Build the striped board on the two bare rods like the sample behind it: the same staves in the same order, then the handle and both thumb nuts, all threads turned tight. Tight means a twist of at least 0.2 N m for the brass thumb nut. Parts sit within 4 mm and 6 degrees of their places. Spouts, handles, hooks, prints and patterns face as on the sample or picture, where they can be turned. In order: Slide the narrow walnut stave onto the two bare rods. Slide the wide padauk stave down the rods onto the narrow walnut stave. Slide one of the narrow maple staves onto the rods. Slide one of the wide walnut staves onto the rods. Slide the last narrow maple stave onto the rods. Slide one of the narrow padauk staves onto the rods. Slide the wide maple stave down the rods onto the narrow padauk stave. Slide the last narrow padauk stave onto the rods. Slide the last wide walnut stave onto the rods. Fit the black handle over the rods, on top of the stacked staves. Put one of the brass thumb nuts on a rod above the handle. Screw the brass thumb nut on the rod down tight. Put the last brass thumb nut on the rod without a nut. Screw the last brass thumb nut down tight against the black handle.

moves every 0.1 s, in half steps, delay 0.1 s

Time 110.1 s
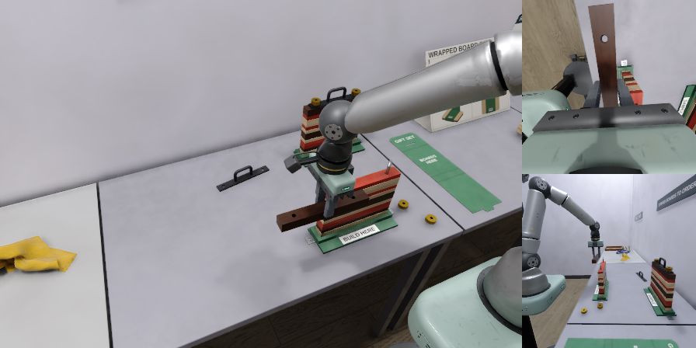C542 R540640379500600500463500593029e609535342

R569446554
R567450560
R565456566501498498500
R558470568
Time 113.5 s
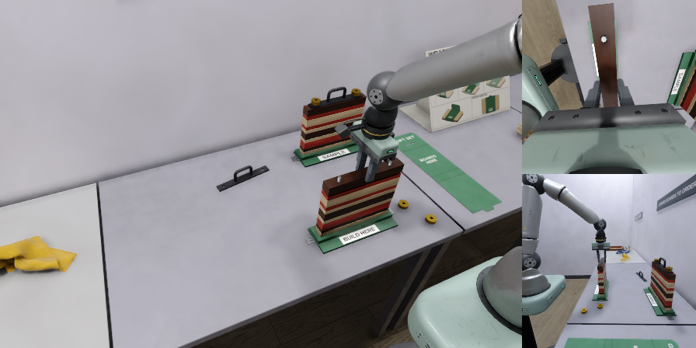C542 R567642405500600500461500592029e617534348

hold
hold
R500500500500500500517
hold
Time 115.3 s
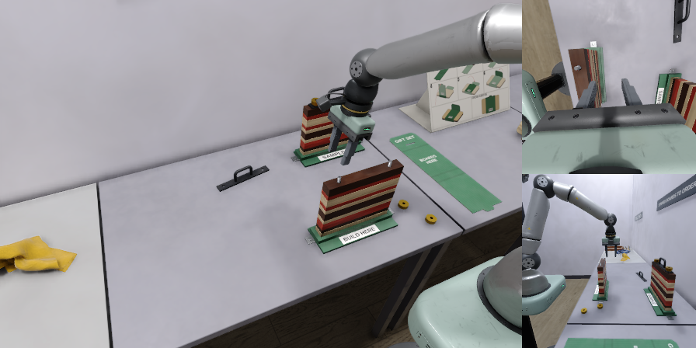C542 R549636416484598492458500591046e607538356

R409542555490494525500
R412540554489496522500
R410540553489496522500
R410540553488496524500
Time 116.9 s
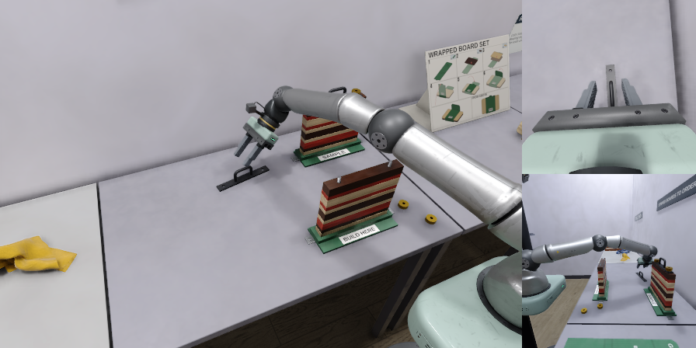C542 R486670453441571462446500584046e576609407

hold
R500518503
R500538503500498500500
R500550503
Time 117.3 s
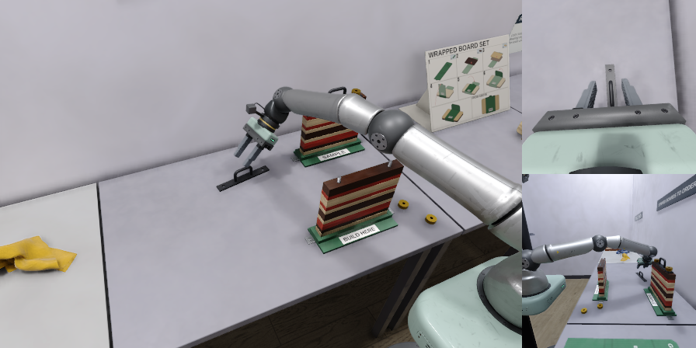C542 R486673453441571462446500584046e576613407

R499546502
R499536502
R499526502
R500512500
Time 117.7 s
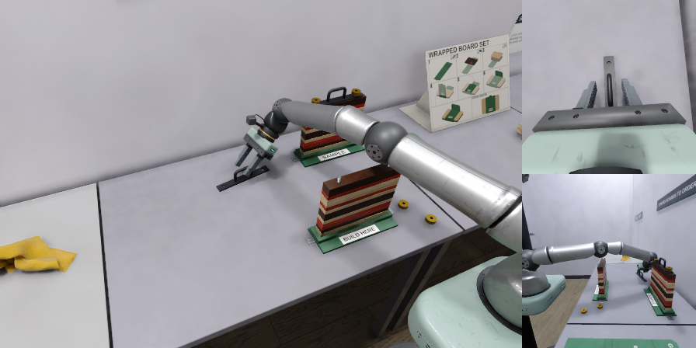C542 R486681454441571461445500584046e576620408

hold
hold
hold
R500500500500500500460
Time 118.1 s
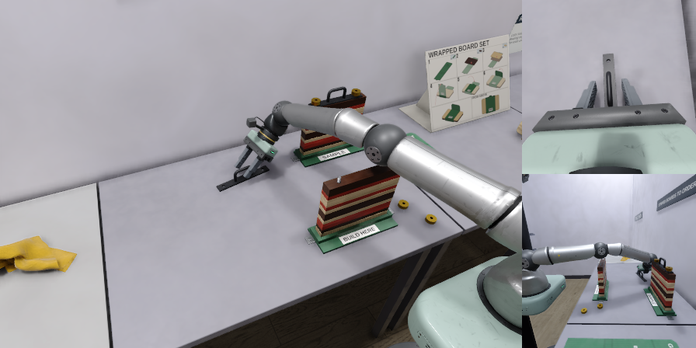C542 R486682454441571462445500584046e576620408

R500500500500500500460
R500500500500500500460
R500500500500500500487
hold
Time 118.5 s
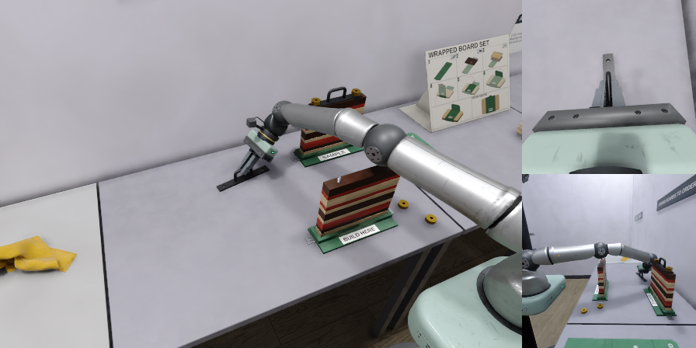C542 R486682454441571462446500584009e576620408

hold
R500486500
R501468498
R507444495
R516426490
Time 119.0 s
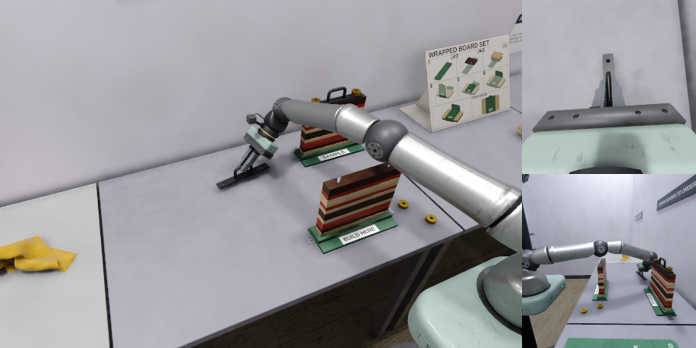C542 R486676453441571462446500584009e576613408

R535418479500502500500
R552420468500504500500e523360465
R565432458500504500500
R575446450498504499500
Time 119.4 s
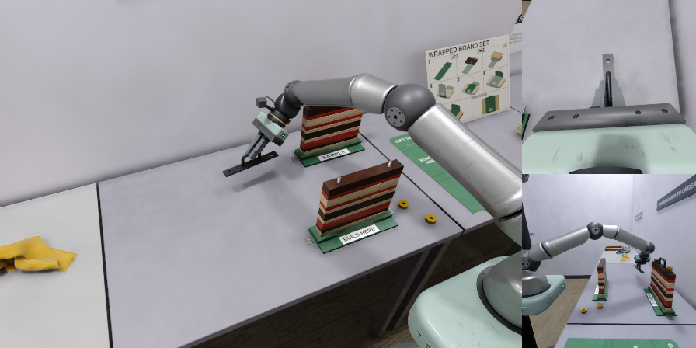C542 R496659447439571464448499585009e582584401

R580452449500504497500
R580452449500504497500
R580452449498504499500
R580452452
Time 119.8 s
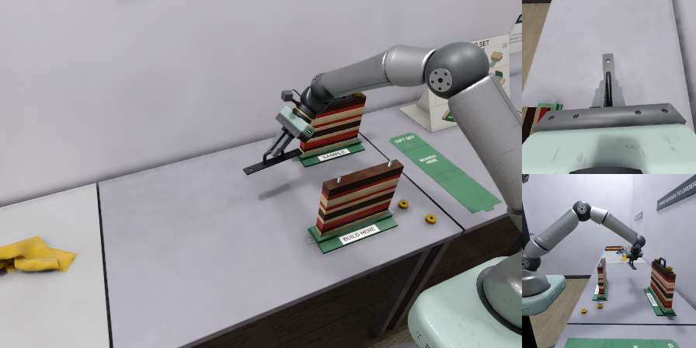C542 R514648436438571466451500587009e594562390

R580452452500502500500
R580454452498504499500
R580452452498504499500
R580452452500504500500
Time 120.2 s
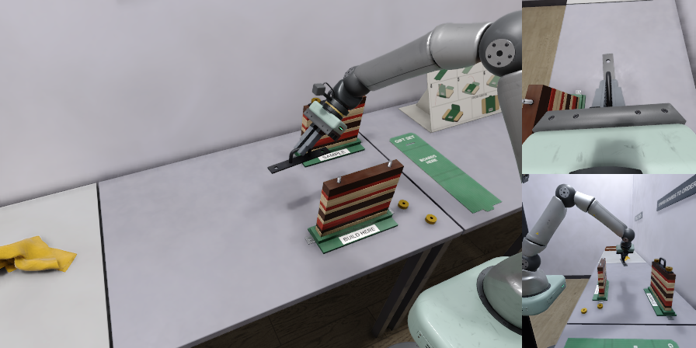C542 R532638425437571468454500589009e607547378

R580452452500504500500
R580452452498504499500
R579450454498504499500
R578450452498504499500
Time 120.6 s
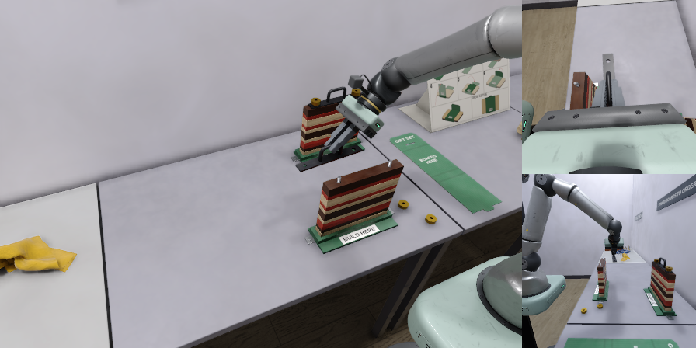C542 R547628416436571470457499590009e617539367

R574458454498504499500
R564472459498504499500
R547502471
R528528484
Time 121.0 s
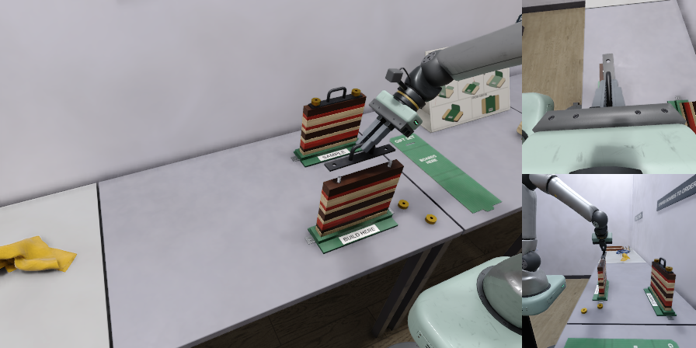C542 R563622405435571472460500592009e630532351

R512530495500500500500
R504518498
R502508501
hold
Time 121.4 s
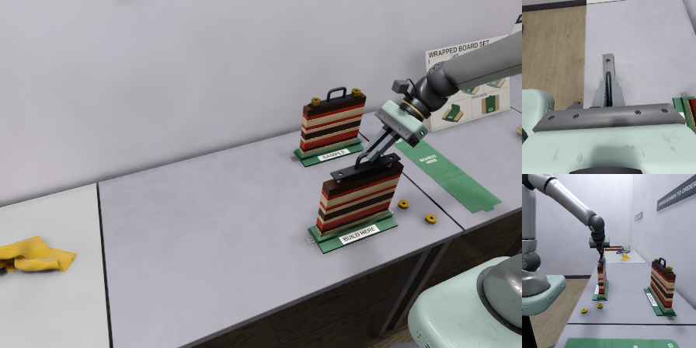C542 R565626404435571472460500592009e630532352

R500500500
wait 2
R500500500
R500502500502502501500
R501506498504502501500
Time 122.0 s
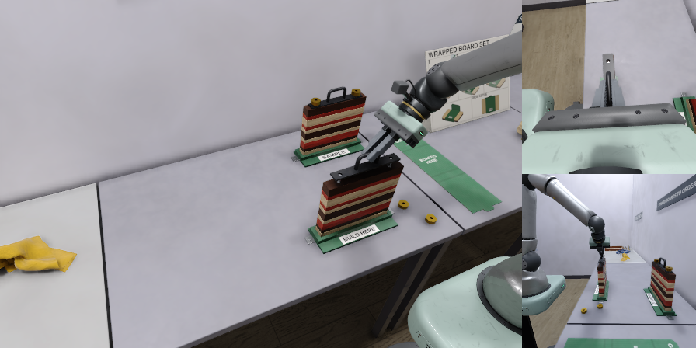C542 R565627405435571473461499592009e630532352

R501508498504500501500
R501510498503500503500
R501512498503500503500
R501510498504500501500
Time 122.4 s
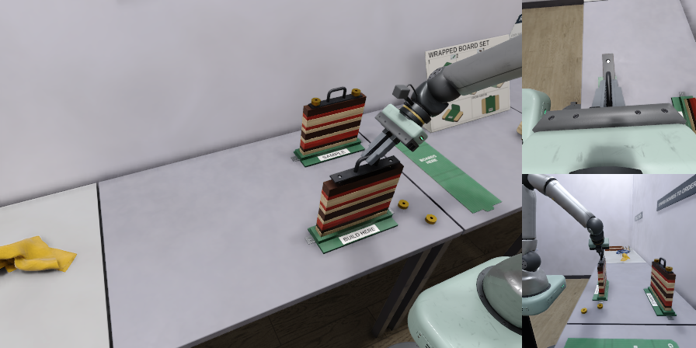C542 R565629404434571475461496592009e630532352

R498510499504500501500
R498510499
R500510500
R502506501497500500500
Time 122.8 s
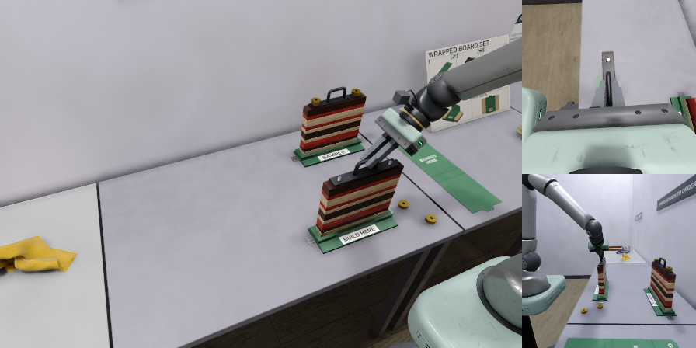C542 R565631404433571476461494592009e630533353

R502504501496500499500
R499504502493500496500
R497504503493500496500
R499502504494500498500
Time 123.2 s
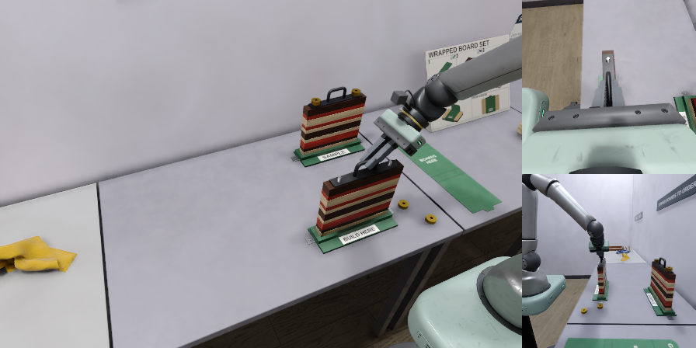C542 R565632404435571473461498592009e629533354

hold
hold
R500500500
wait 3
R500500500500500500537
hold
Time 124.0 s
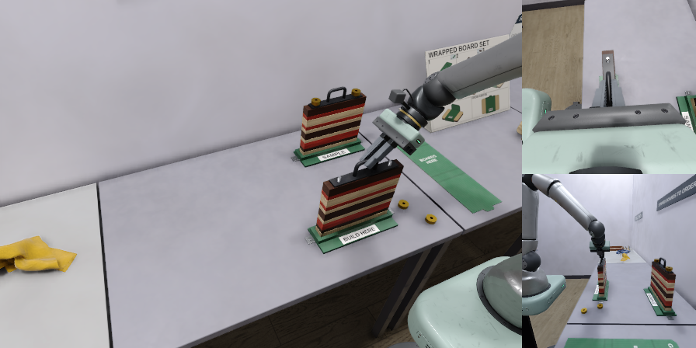C542 R565632404435571472461500592009e628533355

hold
hold
hold
hold
R502486501
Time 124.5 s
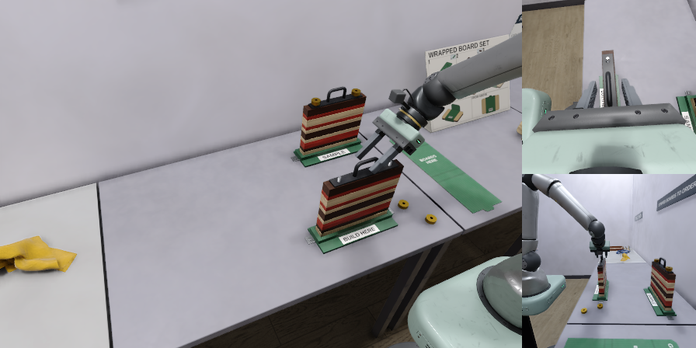C542 R565632404435571472461500592046e628533355

R503470503501498498500
R508452506503492497500
R514444514502484494500
R528462526505470491500
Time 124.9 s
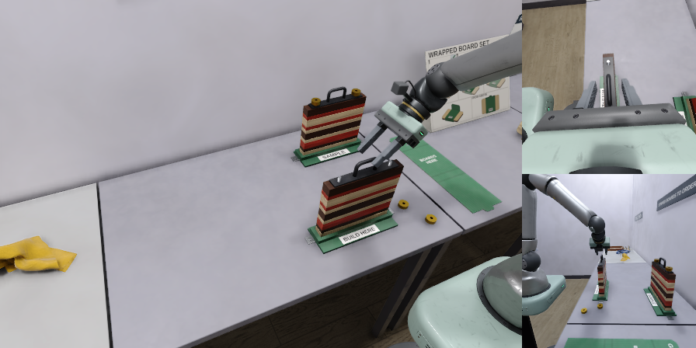C542 R566626405437572471458500591046e630533352

R539488534507458488500
R545516542510452485500
R551532545513446485500
R553540543516444487500
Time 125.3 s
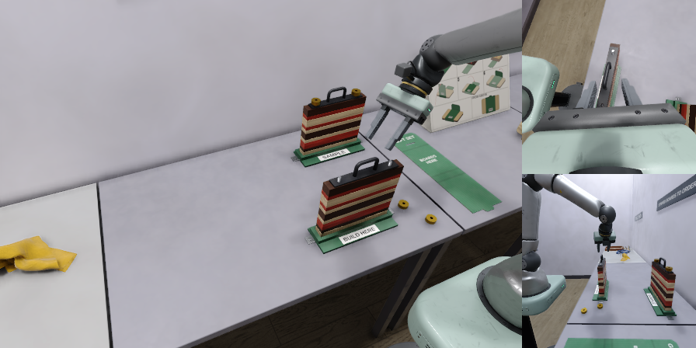C542 R574622412454579459434500575046e626534360

R550542541517444488500
R549542538519444490500
R549542535520444491500
R549540532521444494500
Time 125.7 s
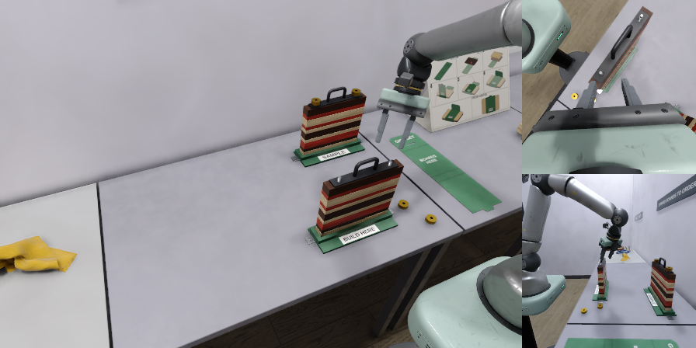C542 R585631422480587456409499540046e621539370

R547542528519444495500
R545542524521444496500
R544542518521444499500
R544542515520444504500
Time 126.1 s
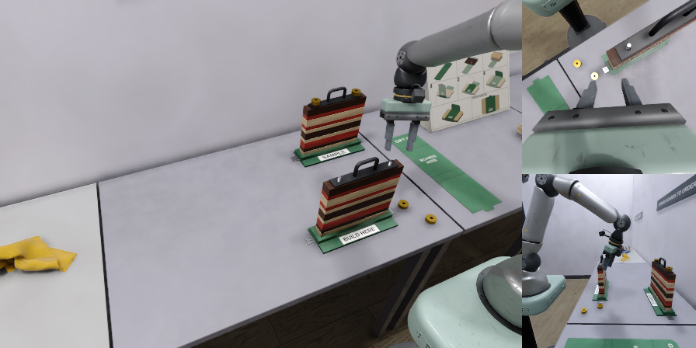C542 R597641428502595468400500493046e620540373

R542544511519444505500
R540544504519444505500
R538544500518444507500
R534546497515442510500
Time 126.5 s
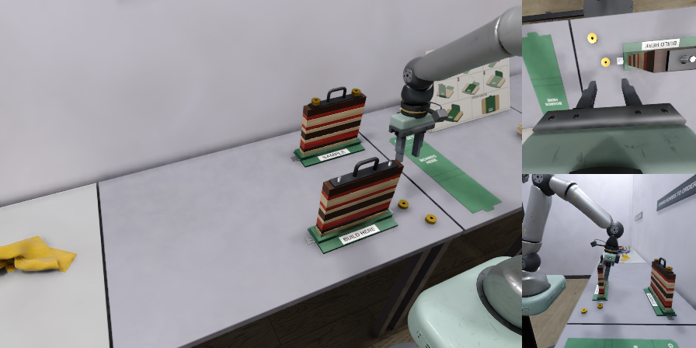C542 R605650430508598482410500456046e622539371

R528546492514442511500
R517546486511442512500
R508548481508442509500
R499552476506444508500
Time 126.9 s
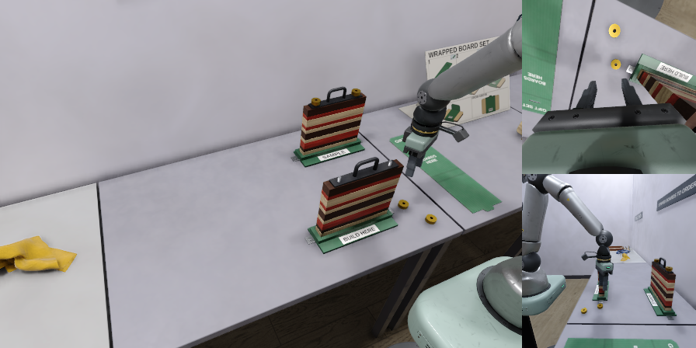C542 R611660429505600495438500422046e626538370

R493556474504448508500
R492558481502462504500
R493552489500478503500
R497534495
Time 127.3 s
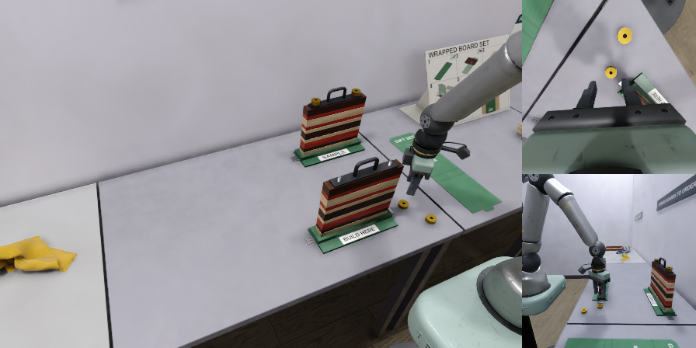C542 R610674424501600500473500404046e626541377

R501516498
hold
hold
R500500500
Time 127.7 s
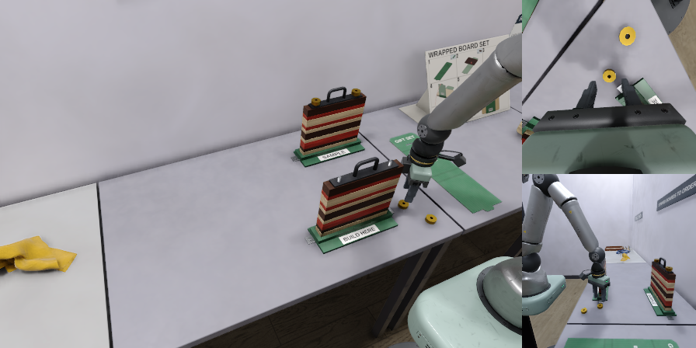C542 R610677423500600500474500403046e626542379

hold
R500504500
R500518500
R500534500
R498544499
R498546499
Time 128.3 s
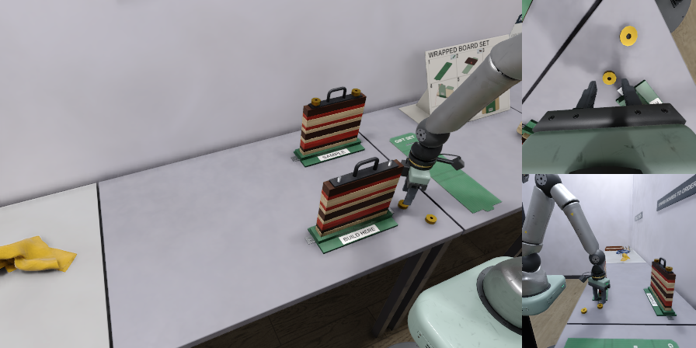C542 R610683423500600500474500403046e624545384

R500538500
R502524501
R500512500
R500504500
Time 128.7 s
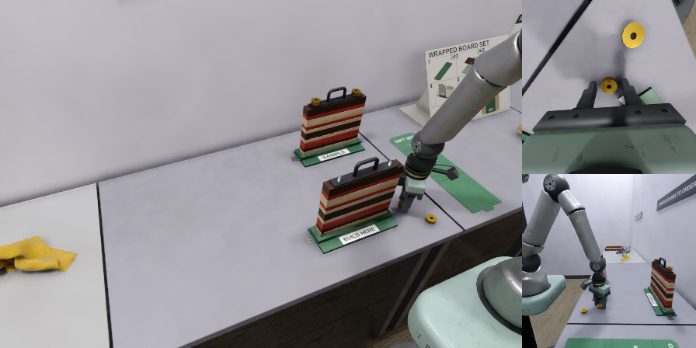C542 R610690423500600500474500403046e622548389

hold
hold
R500500500500498500460
R500500500500498500460
R500500500500500500460
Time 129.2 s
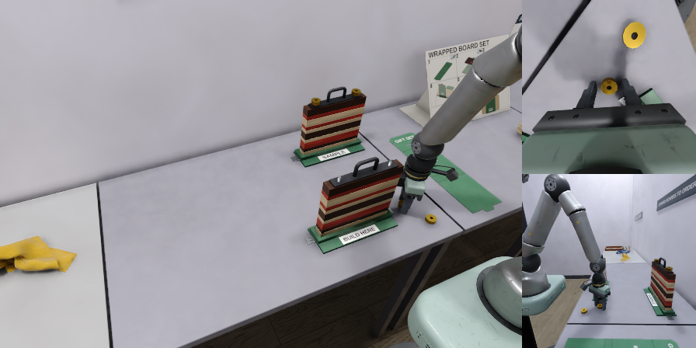C542 R610690423500600500475500403046e622548389

hold
hold
R500500500500500500472
hold
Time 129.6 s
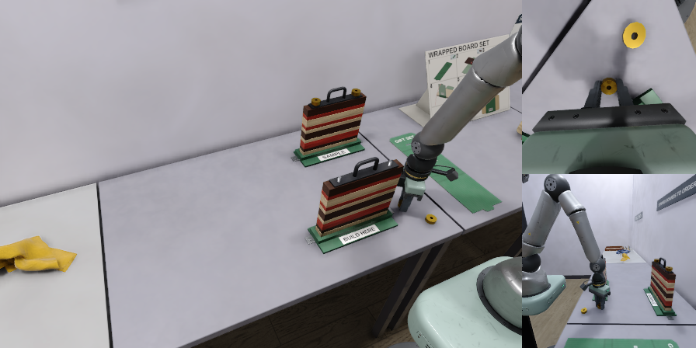C542 R610690423500600500475500403027e622548389

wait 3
R500484500
R500464500500498500500
R500440500500494500500
R500424500500486500500
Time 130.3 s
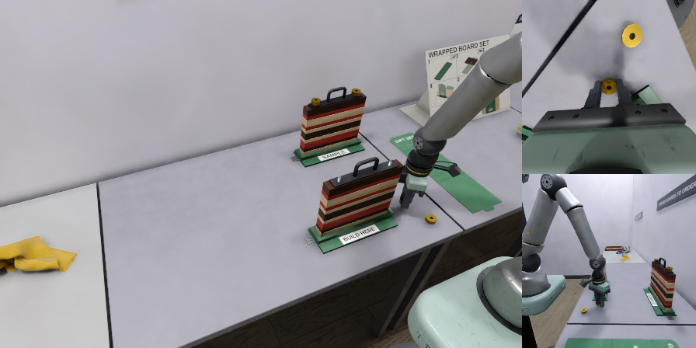C542 R610683423500600500477500403027e625544383

R498412499502472501500
R498410499502458501500
R498420499499448502500
R496432499497444500500
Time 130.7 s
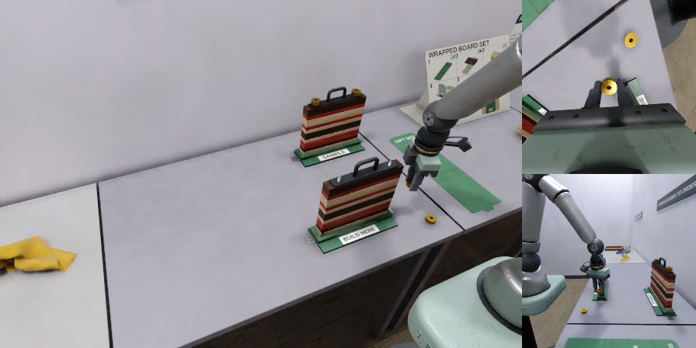C542 R609666423499600501501501400027e630538371

R494436498500442500500
R493436496500442500500
R491438495499442502500
R487440497499442502500
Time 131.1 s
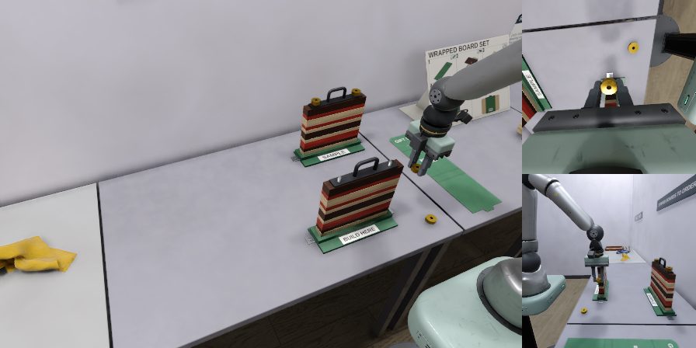C542 R608651422499600500544500410027e633534360

R484444495500442500500
R478446492500440500500
R475450490500440500500
R469454487500442500500
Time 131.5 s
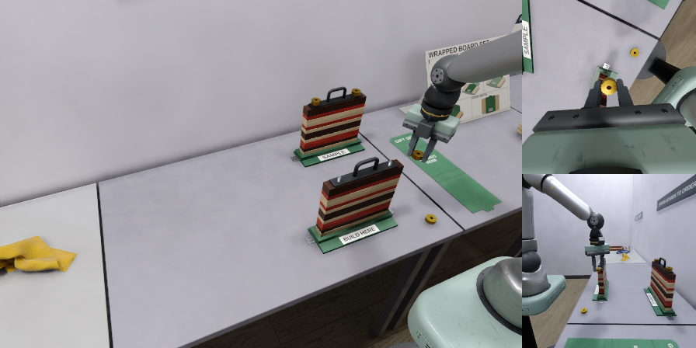C542 R603637420499600499582500443027e634532350

R465458487500442500500
R461462484500442500500
R456466482500442500500
R451470481502442501500
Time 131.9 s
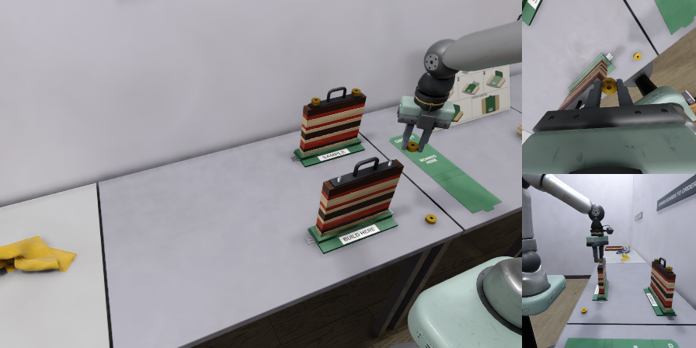C542 R595629417500600499599500485027e633531345

R451484481502448501500
R456500482500456500500
R467524486500468500500
R481540492502480501500
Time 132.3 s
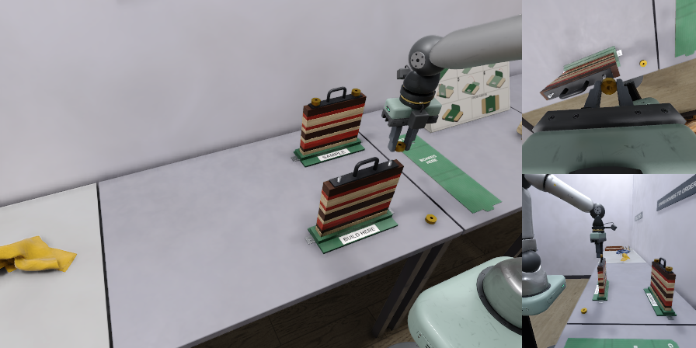C542 R586628413500600500599500516027e633531345

R493534496
R498520499500498500500
R500508500
hold
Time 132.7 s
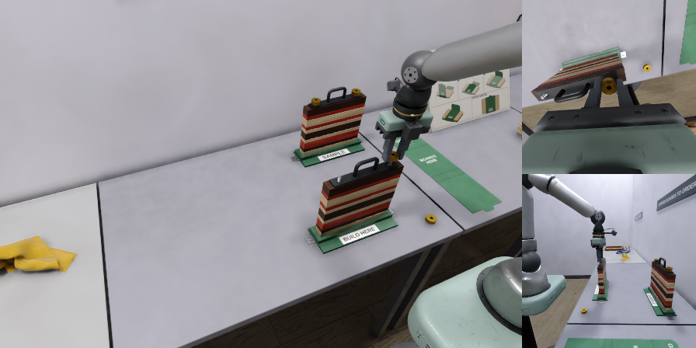C542 R584634412500600500597500522027e632532348

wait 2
R498502499
R498504499
R500506500
R500510500
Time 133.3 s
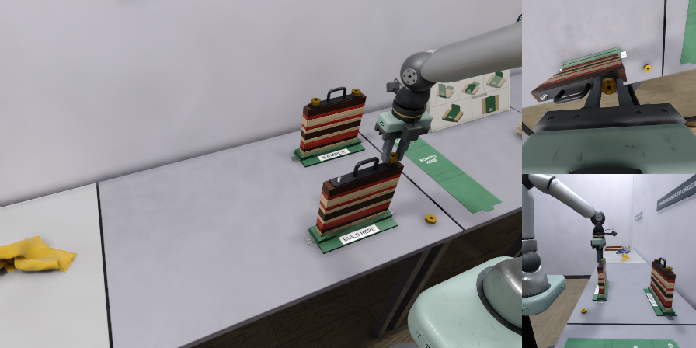C542 R584635412500600500598500522027e631532349

R500512500
R500510500
hold
hold
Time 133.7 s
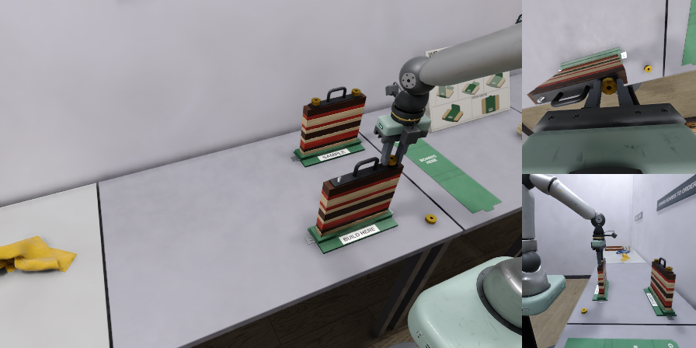C542 R584637412500600500598500522027e631532350

hold
R498500499500522500500
R498500499500548500500
R500500500500576500500
